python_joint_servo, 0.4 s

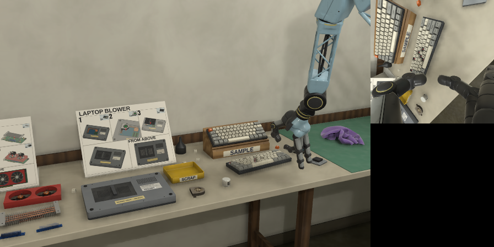R joints 16 39 -24 127 -37 -20 -146, 581 -386 147, 43 -32 -85, -78 35 -52, 23, tips 0 -24 158, 30 124 158, 0 22 160, -30 125 157. Torso joints 593. Base. Camera 448 1181 744, 32 -90 -31, -94 -33 -2
arm.servo_j([0.271, 0.678, -0.424, 2.222, -0.640, -0.350, -2.548])
arm.gripper.move(0.023)
arm.move_thumb(0.000, -0.024, 0.158)
arm.move_index(0.030, 0.124, 0.158)
arm.move_middle(0.000, 0.022, 0.160)
arm.move_ring(-0.030, 0.125, 0.157)
torso.move(0.593)
base.move(0.000, 0.000, 0.000)

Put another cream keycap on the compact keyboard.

arm.servo_j([0.271, 0.679, -0.424, 2.220, -0.639, -0.347, -2.547])
arm.gripper.move(0.024)
arm.move_thumb(0.000, -0.025, 0.159)
arm.move_ring(-0.030, 0.124, 0.156)
base.move(0.109, 0.000, 0.000)
